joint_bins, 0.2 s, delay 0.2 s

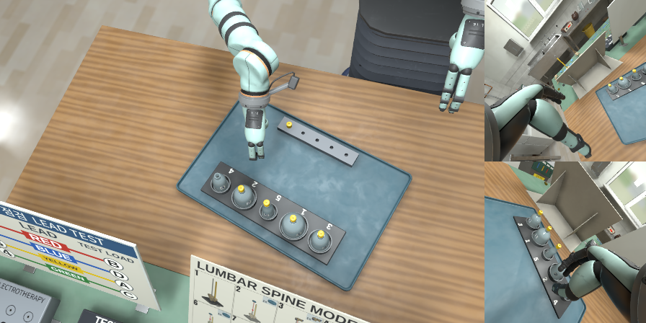R joints 36 57 -24 105 69 -84 57, 544 -302 131, 1 -1 -100, 100 8 1, 22, tips 12 22 104, 20 56 105, 6 57 105. L joints 127 49 -86 100 117 -96 109, 494 23 415, 0 0 -100, -100 0 0, 81, tips 13 10 103, 18 -89 104, 3 -90 105. Torso joints 253. Camera 991 -110 1103, -37 -21 -90, -26 96 -11

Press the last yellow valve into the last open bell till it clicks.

107 134 129 158 116 124 148 69 128 128 128 128 128 128 128 128 128 128 128 128 128 128 128 128 255 128 128 128 128 128 128 128 128 128 128
